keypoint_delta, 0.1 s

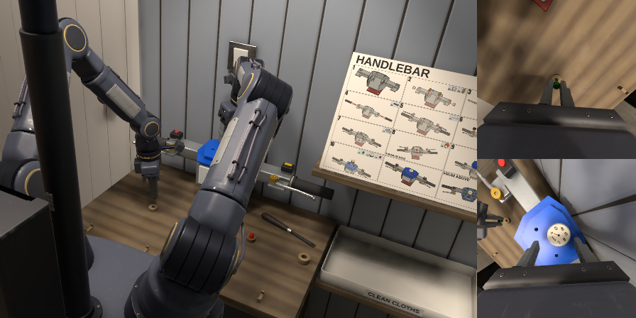R 38 618 1196, -12 98 16, 82 0 57, 70. L -183 784 1122, 10 99 1, 13 0 -99, 13. Base. Camera 850, 4 50 86, 100 -9 0

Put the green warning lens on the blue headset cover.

R510507460535500521475500473 L521460507499500514499501488 B500500500
